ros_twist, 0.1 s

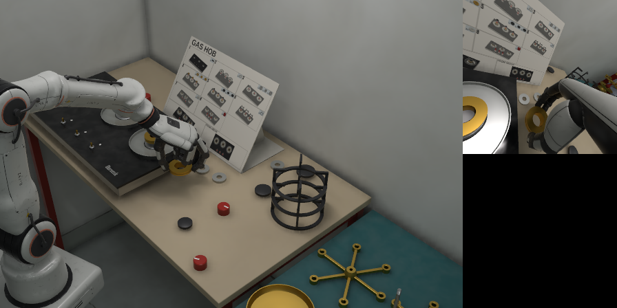R 552 -117 72, -1 1 -100, 60 -80 -1, 62, tips 21 24 177, 34 108 178, 9 108 178, -14 59 80, -31 59 73. Base. Camera -591 -940 1187, 69 39 -61, 49 -87 0

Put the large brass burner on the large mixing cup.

twist: {linear: {x: 0.054, y: 0.146, z: 0.176}, angular: {x: 0.03, y: 0.00, z: 0.35}}
gripper: {position: 0.047}
thumb: {thumb_x: 0.000, thumb_y: 0.000, thumb_z: 0.000}
index: {index_x: 0.000, index_y: 0.000, index_z: 0.000}
middle: {middle_x: 0.000, middle_y: 0.000, middle_z: 0.000}
ring: {ring_x: 0.000, ring_y: 0.000, ring_z: 0.000}
little: {little_x: 0.000, little_y: 0.000, little_z: 0.000}
cmd_vel: {linear: {x: 0.000, y: 0.000}, angular: {z: 0.00}}
